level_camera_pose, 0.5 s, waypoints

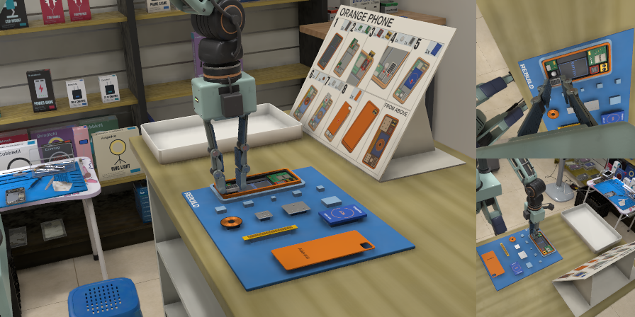R -41 424 991, 0 100 1, 94 0 33, 24. Camera 467, -2 36 93, 100 7 0
R490606498500600501594500533024

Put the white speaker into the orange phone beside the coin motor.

R490607498500600501594500533034
